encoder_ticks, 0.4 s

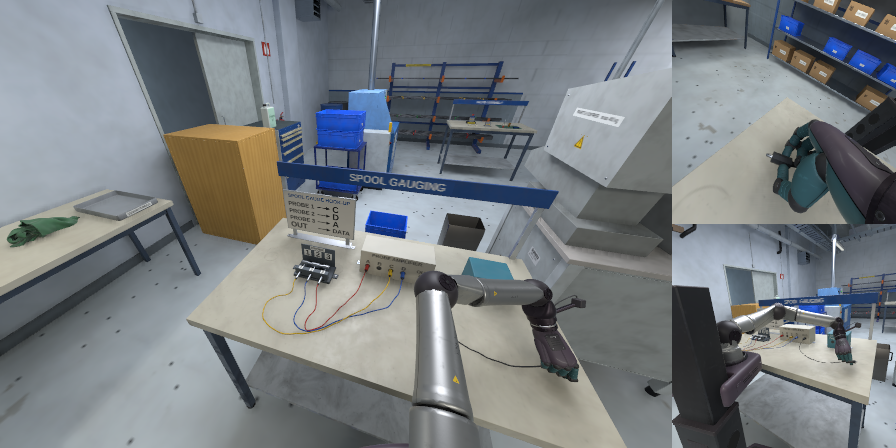R joints 18 82 -71 66 32 74 121, 327 -512 26, -3 -30 -95, -100 8 1, 2, tips 17 34 106, 19 59 108, 6 43 66, -9 40 59, -21 40 53. Torso joints 719. Base. Camera 32 148 745, 83 -3 -55, -3 -100 0
2253,2980,1246,2797,2413,2890,3427,2,17,34,106,19,59,108,6,43,66,-9,40,59,-21,40,53,719,0,0,2048

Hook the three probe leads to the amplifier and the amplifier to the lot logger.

2148,2919,1250,2904,2384,2759,3288,0,20,43,101,21,46,101,6,44,63,-10,41,57,-21,40,52,719,0,0,2048
